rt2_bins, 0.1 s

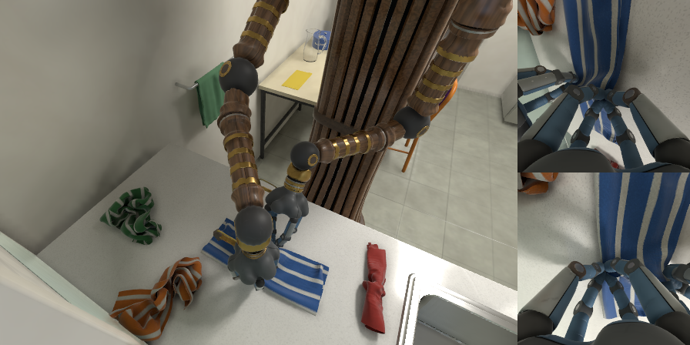R 723 72 942, 0 0 -100, -80 60 0, 5, tips 0 -11 179, 15 -1 178, 0 14 178, -8 2 180. L 604 56 954, 58 9 -81, -47 -78 -42, 4, tips 0 12 179, 13 4 176, 0 -12 179, -11 -2 179. Camera 936 250 1701, -53 -40 -75, -61 79 0

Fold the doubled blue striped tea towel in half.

0 128 128 139 128 127 128 255 128 130 126 125 128 126 128 125 126 131 128 125 128 128 138 128 126 128 255 128 128 128 128 128 128 128 128 128 128 128 128
